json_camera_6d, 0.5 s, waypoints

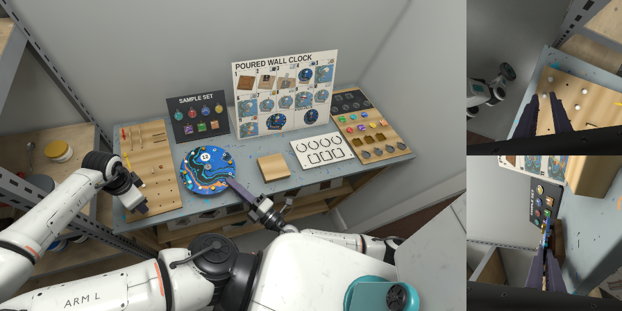R -12 92 769, -72 -61 34, -4 53 85, 6. L -292 160 691, -4 53 85, -73 -60 34, 24. Base. Camera 744, 4 -53 -85
{"right": {"position": [-0.012, 0.092, 0.769], "rotation": [0.693, -0.597, 0.404, -0.041, 0.527, 0.849], "gripper": 0.006}, "left": {"position": [-0.292, 0.160, 0.691], "rotation": [-0.687, 0.603, -0.406, -0.725, -0.598, 0.340], "gripper": 0.024}, "base": [0.000, 0.000, 0.000]}

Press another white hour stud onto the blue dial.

{"right": {"position": [-0.013, 0.092, 0.769], "rotation": [0.694, -0.597, 0.403, -0.041, 0.526, 0.850], "gripper": 0.000}, "left": {"position": [-0.292, 0.170, 0.708], "rotation": [-0.687, 0.601, -0.408, -0.725, -0.598, 0.340], "gripper": 0.024}, "base": [0.000, 0.000, 0.000]}
